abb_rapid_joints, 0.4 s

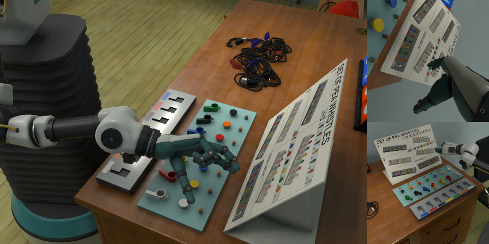R joints 14 41 93 21 -27 -53, 602 -525 146, 65 -67 -35, 73 68 7, 96, tips 15 -12 123, 23 106 124, 6 106 125, -10 40 66, -21 39 59. Torso joints 282. Camera 570 -971 701, -5 75 -66, 100 7 0
MoveAbsJ [13.6,41.3,93.0,20.6,-26.6,-52.8], vmax, fine, tool0;
g_MoveTo 96.0;
Set_thumb [15.1,-12.3,123.0];
Set_index [23.3,105.6,124.3];
Set_middle [6.1,106.3,125.3];
Set_ring [-10.0,40.1,66.3];
Set_little [-21.4,39.3,59.5];
Set_torso [281.5];

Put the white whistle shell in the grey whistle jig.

MoveAbsJ [22.2,42.5,89.1,39.0,-50.9,-58.0], vmax, fine, tool0;
Set_thumb [14.9,-12.0,123.1];
Set_index [23.1,105.6,124.3];
Set_middle [5.9,106.3,125.3];
Set_ring [-10.1,40.2,66.6];
Set_little [-20.9,39.0,60.1];
